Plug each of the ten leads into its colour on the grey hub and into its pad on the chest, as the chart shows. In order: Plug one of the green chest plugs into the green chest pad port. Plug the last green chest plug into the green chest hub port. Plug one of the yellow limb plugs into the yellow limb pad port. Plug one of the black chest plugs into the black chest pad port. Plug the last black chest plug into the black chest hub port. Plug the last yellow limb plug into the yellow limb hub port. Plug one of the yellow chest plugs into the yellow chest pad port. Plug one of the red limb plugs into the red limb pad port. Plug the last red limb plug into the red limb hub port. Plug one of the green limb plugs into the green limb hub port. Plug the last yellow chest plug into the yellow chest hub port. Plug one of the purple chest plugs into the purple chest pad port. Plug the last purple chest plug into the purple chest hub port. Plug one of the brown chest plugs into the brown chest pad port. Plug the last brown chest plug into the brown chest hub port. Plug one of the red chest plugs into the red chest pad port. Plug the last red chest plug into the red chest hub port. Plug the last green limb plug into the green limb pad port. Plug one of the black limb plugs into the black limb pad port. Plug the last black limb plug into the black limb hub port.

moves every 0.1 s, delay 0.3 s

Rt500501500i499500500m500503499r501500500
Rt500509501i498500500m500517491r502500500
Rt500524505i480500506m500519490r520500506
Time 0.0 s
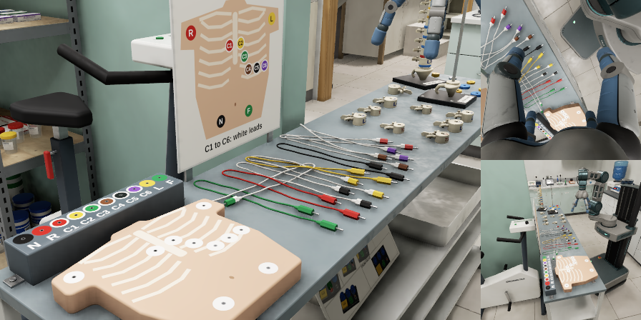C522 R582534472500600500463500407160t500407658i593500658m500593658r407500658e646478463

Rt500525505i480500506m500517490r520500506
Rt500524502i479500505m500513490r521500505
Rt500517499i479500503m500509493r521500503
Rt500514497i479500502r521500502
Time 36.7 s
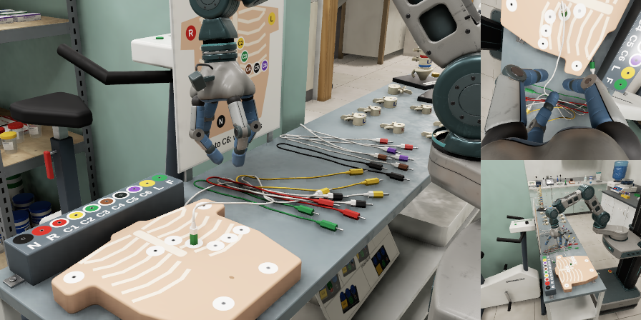C522 R495581460511598482450521584144t500456657i518500657m500619642r482500657e547491444

R499498495494475493500
R498498494495474493500
R498498494496474492500
R498498494497475491500
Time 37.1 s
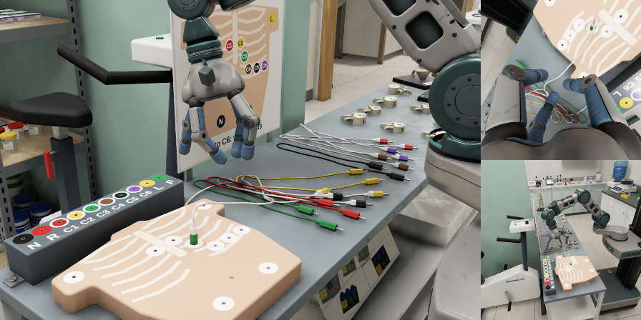C522 R496580458527594479425534557144t500456657i518500657m500619642r482500657e539498446

R498499494498475491500
R498500495498475492500
R499502496499477492500
R499510496500485495500
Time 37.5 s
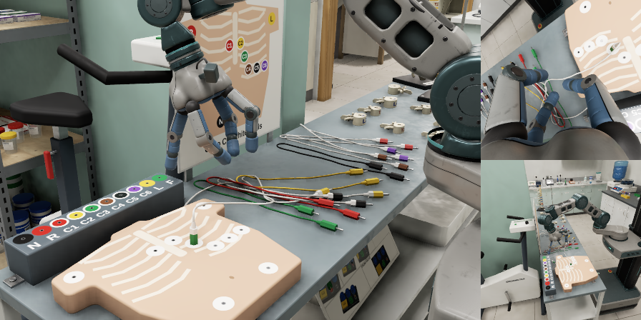C522 R495579455545589488415546524144t500456657i518500657m500619642r482500657e531506445

R499519496500494498500
R501524499
R500524500
R500521499
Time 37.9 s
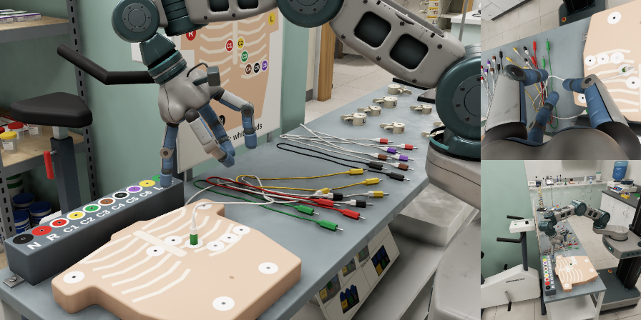C522 R495581454554584501416554499144t500456657i518500657m500619642r482500657e526515443

R500518500
R500516500
R500515500
R501510501
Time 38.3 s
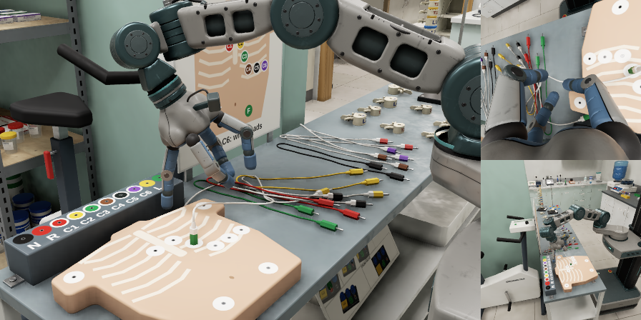C522 R495591454554584501416554499144t500456657i518500657m500619642r482500657e525522445

R502504502
R503500503
R503499503
R504500505
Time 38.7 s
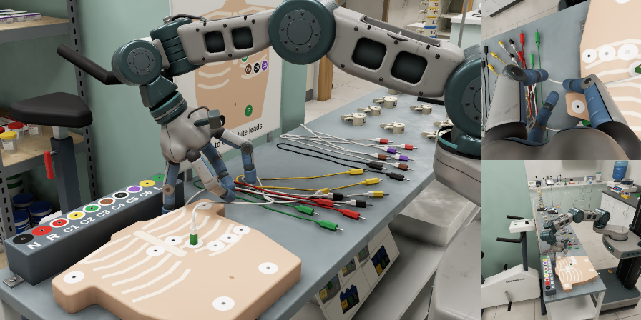C522 R495596454554584500416554499144t500456657i518500657m500619642r482500657e525526446

R504500506
R504500507
R503500507
R503500508
